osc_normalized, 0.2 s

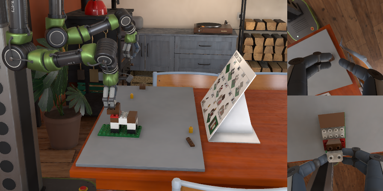R 379 -214 119, 0 -1 -100, -3 -100 1, 26, tips 0 -22 129, 12 22 130, -12 21 130. L 389 397 162, 0 0 -100, 51 86 0, 16, tips 0 17 129, 12 -16 131, -12 -16 131. Base. Camera 606 -1503 610, -8 94 -33, 100 8 0

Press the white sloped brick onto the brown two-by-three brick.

[0.001, -0.005, -0.032, 0.000, 0.000, 0.000, 0.82, 0.000, 0.000, 0.000, 0.000, 0.000, 0.000, 0.000, 0.000, 0.000, 0.000, 0.000, 0.000, 0.000, 0.000, 0.000, 0.75, 0.000, 0.000, 0.000, 0.000, 0.000, 0.000, 0.000, 0.000, 0.000, 0.000, 0.000, 0.000]
